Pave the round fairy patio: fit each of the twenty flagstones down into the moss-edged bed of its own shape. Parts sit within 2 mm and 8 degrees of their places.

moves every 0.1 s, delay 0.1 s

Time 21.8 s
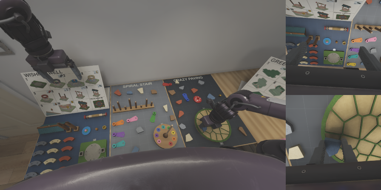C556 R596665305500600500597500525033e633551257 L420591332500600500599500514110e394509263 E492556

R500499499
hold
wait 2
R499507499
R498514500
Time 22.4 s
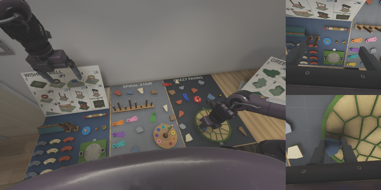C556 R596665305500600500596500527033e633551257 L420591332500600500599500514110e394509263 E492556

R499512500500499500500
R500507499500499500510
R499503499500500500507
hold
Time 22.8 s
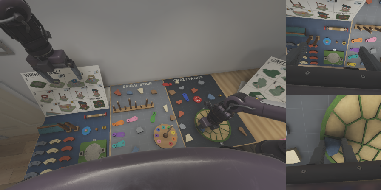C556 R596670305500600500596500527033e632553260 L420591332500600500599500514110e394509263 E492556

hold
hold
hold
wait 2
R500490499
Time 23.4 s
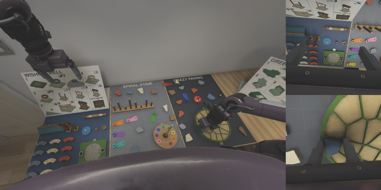C556 R596671305500600500596500527040e632553260 L420591332500600500599500514110e394509263 E492556

R502481498
R513482498500502500500
R527486497500503500500
R540491497500503500500
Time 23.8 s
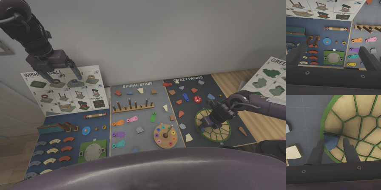C556 R598665305500600500597500526040e633550257 L420591332500600500599500514110e394509263 E492556

R547497497500504500500
R549499496500504500500
R549499496500503500500
R549499496501503500500
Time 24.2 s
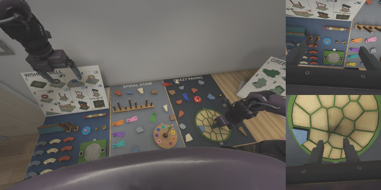C556 R618663304500600500598500521040e634544250 L419591332500600500599500514110e393509263 E492556

R549499496501504500500
R549499496500504500500
R547499497500503499500
R540500497500503499500
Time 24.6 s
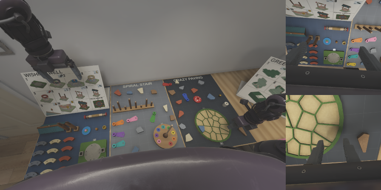C556 R640663303499600500599501515040e634542248 L419591332500600500599500514110e393509264 E492556

R531500498500503500500
R520500498500503500500
R512500498
R505500498
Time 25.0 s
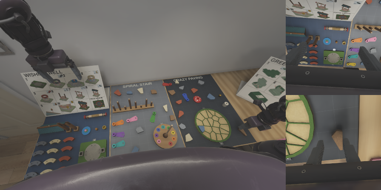C556 R655663302499600500599501511040e633543250 L419591332500600500599500514110e393509263 E492556

hold
hold
R499512499
R499524499500501500500
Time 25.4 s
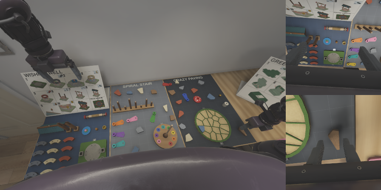C556 R656664302500600500599500510040e633543250 L419591332500600500599500514110e393509263 E492556

R499521499
R500512499
R500504499501500499500
R499500498
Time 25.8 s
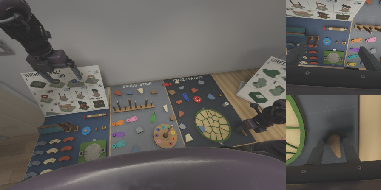C556 R656672302499600500600501510040e633548254 L419591332500600500599500514110e393509263 E492556

hold
R499499499500500500480
hold
R499500500
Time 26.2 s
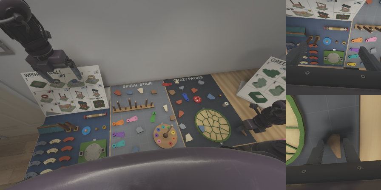C556 R656673302500600500600500509040e633548254 L419591332500600500599500514110e393509263 E492556

hold
hold
hold
hold
R499499499500500500490
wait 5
R499490499
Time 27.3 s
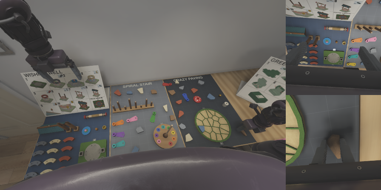C556 R656673302500600500600500509026e633548254 L419591332500600500599500514110e393509263 E492556

R499481499500501500500
R498480500500507500500
R494484502500515500500
R489486505500524500500e501500495
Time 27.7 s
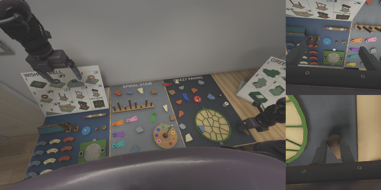C556 R656667302500600500600500505026e633545252 L419591332500600500599500514110e393509263 E492556

R485488508500531500500
R483491509500536500500
R482494509500539500500
R481496510500541500500
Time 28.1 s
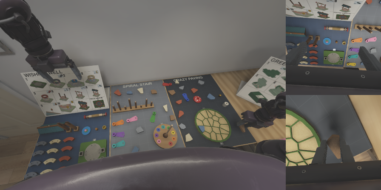C556 R650662305500600500592500461026e634544250 L419591332500600500599500514110e393509263 E492556

R481498510500541500500
R481499511500541500500
R481499510500541500500
R480499510500541500500
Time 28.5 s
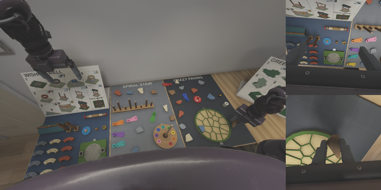C556 R642661310500600500551500414026e634546252 L419591332500600500599500514110e393509263 E492556

R481499510500541500500
R481499510500541500500
R481499510500541500500
R481499510500541500500
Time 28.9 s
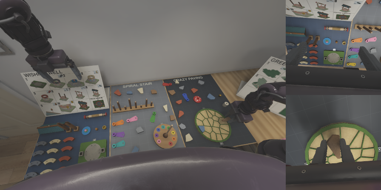C556 R634661315500600500490500400026e633548255 L419591332500600500599500514110e393509263 E492556

R481499510500541500500
R481499510500541500500
R481500510500541500500
R482502510500541500500
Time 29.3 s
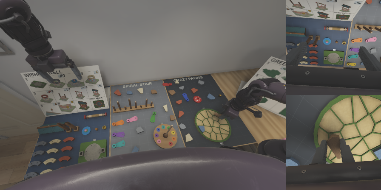C556 R626661320500600500433500425026e633551258 L419591332500600500599500514110e393509263 E492556

R482504510500540500500
R485505507500535500500
R489505505500529500500
R493504502501521500500
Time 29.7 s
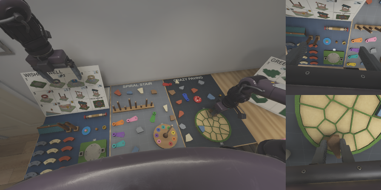C556 R618663325500600500403500475026e631554263 L420591332500600500599500514110e393509263 E492556

R497503500501512500500
R499501499500505500500
hold
hold
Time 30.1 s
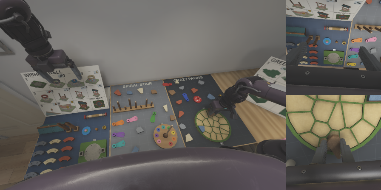C556 R617665326500600500400500497026e631555264 L420591332500600500599500514110e393509263 E492556

hold
R499507499
R500514499500499500500
R500512499
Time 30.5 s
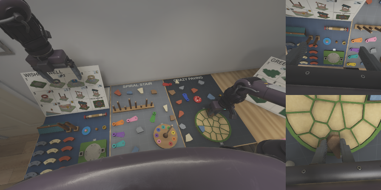C556 R617668326500600500400500496026e631556265 L420591332500600500599500514110e394509263 E492556

R500507499500500500510
R500503499501500500507
hold
hold
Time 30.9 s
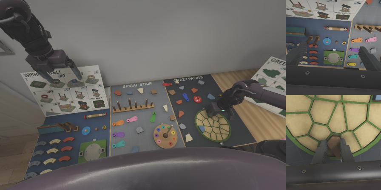C556 R617671326500600501400500496026e630558266 L420591332500600500599500514110e393509263 E492556

R499499499
hold
hold
hold
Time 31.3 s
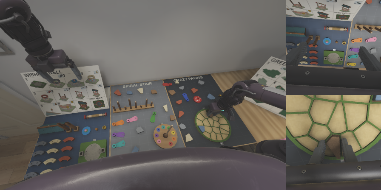C556 R617671326500600500400500496033e630558266 L420591332500600500599500514110e393509263 E492556

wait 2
R500490499
R498481498500499499516
R490481492500493499500
R482486484499484500500
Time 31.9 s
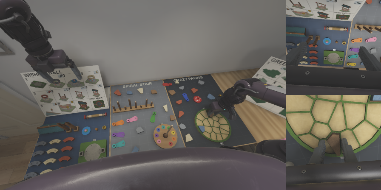C556 R617667326500600501400500495033e631556265 L420591332500600500599500514110e393509263 E492556

R475492479500475500500
R471496475500468500500
R469498473500462500500
R468499474500459500500
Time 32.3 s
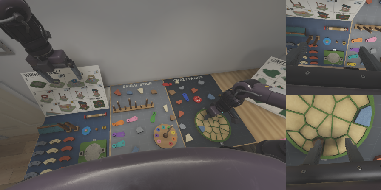C556 R607663317500600500408500460049e632552260 L420591332500600500599500514110e393509263 E492556

R468500474499458500500
R468500474499458500500
R469499474500458500500
R469499474500457500500
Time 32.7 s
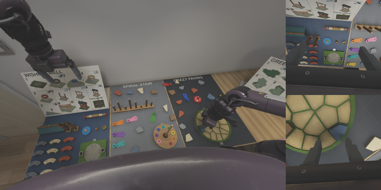C556 R593663306500600500451500413049e633552259 L420591332500600500599500514110e394509263 E492556

R469500474500457500500
R470500475500459501500
R473500479500463501500
R479501483500469500500
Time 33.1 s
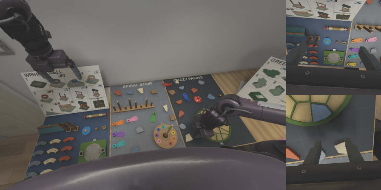C556 R579663295500600500514500401049e632554260 L420591332500600500599500514110e394509263 E492556

R486501488500479500500
R492501492500489500500
R497501496500495500500
hold
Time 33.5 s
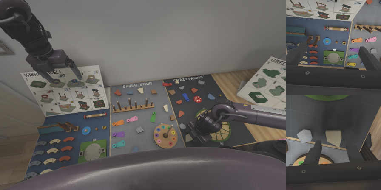C556 R573663290500600500546500411049e632556262 L420591332500600500599500514110e394509263 E492556

hold
R500499499
hold
R500506499
R499519499
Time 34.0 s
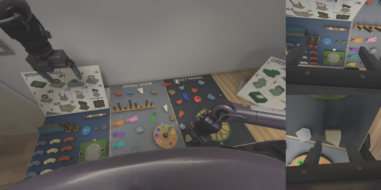C556 R572664290500600500548500412049e632557262 L420591332500600500599500514110e394509263 E492556

R499523499
R500516499
R500509499500500500481
hold
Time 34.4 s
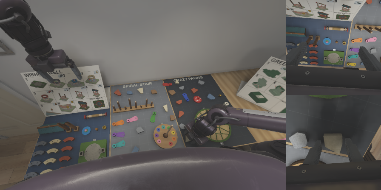C556 R572672289500600500548500412049e630561264 L420591332500600500599500514110e394509263 E492556

hold
R499500499
hold
hold
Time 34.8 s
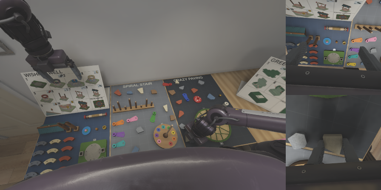C556 R572673290500600500548500412038e630561265 L420591332500600500599500514110e394509263 E492556

hold
R500500499
R500500499500500500490
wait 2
R500491499
R500482499500501500500
R503480502500508500500
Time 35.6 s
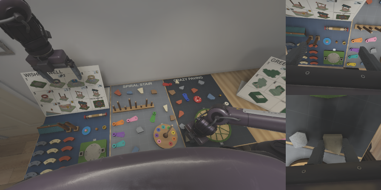C556 R572670290500600500547500412037e630561264 L420591332500600500599500514110e394509263 E492556

R506482505500516500500
R510485509500525500500
R514489513500532500500
R517492517500538500500
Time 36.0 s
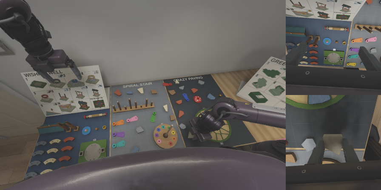C556 R576663293500600500519500402037e632556262 L420591332500600500599500514110e394509263 E492556

R517495517500541500500
R517498517500542500500
R518499517500542500500
R518500517500542499500
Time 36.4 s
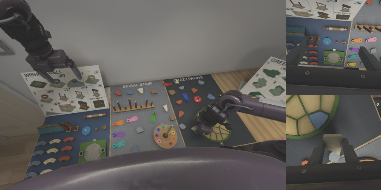C556 R583661301500600500458500409037e632553260 L420591332500600500599500514110e394509263 E492556

R518500517500543499500
R517501517501543500500
R516503516501541500500
R513505512500536500500
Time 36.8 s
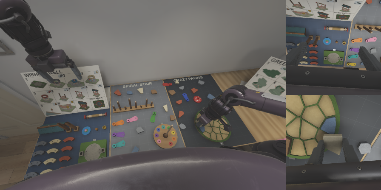C556 R591662309500600500411500454037e632553260 L420591332500600500599500514110e394509263 E492556

R510506509500530500500
R506505505500521500500
R502504502500512500500
hold
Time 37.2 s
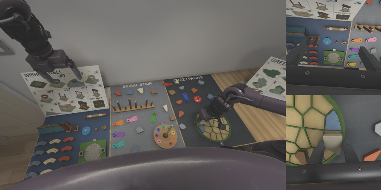C556 R595665313500600500400500493037e632555262 L420591332500600500599500514110e393509263 E492556

R500500499501502500500
hold
hold
R499506498500499499500
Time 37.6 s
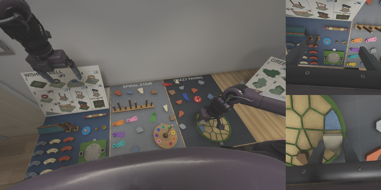C556 R595665313500600500400500496037e632555262 L420591332500600500599500514110e394509263 E492556

R499513499
R499512499
R500507499500500500510
R500503499500500500507
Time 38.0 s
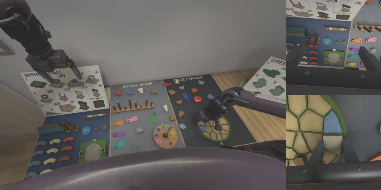C556 R595670313500600500400500495037e631557263 L420591332500600500599500514110e394509263 E492556

hold
hold
hold
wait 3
R500490499
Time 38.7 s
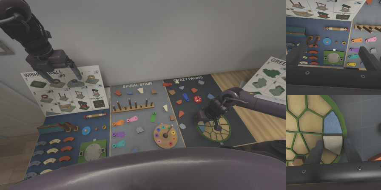C556 R595671313500600500400500495044e631558263 L420591332500600500599500514110e394509263 E492556

R499482499500499500500
R497484498500492500500
R495491497500484500500
R492495497500475500500
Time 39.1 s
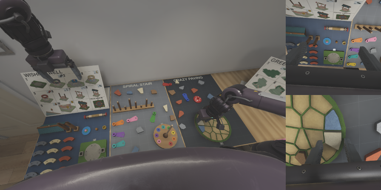C556 R595665313500600500400500490044e632555262 L420591332500600500599500514110e394509263 E492556

R490496498500467500500
R489496497500461500500
R489497496500459500500
R489498497500457500500
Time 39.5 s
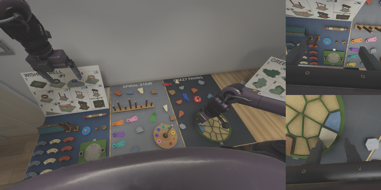C556 R591664312500600500416500445044e631556262 L420591332500600500599500514110e394509263 E492556

R489498497500457500500
R489498497500457500500
R489499496500457500500
R489499496500457500500
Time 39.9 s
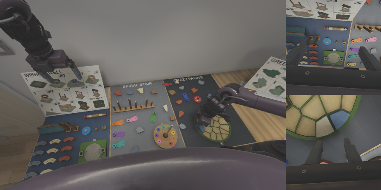C556 R587663311500600500468500405044e631557264 L420591332500600500599500514110e394509263 E492556

R489499496500457500500
R489499497500456500500
R489499497500456500500
R489499497500457500500
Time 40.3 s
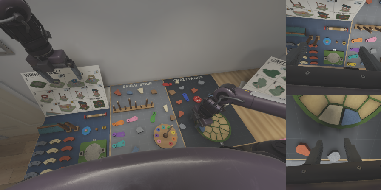C556 R582663310500600500534500406044e630559265 L420591332500600500599500514110e394509263 E492556

R489500497500457500500
R489500496500457500500e497503508
R489499496500457500500
R489499497500457500500
